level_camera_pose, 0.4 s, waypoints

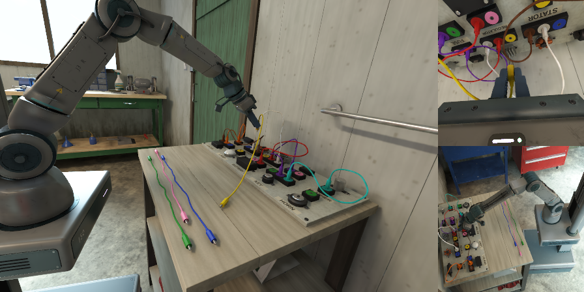R 159 153 770, 62 77 13, -22 1 98, 12. Base. Camera 318, 2 31 95, 100 -7 0
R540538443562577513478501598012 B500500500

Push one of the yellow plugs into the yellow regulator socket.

R540542445562577513478501598000
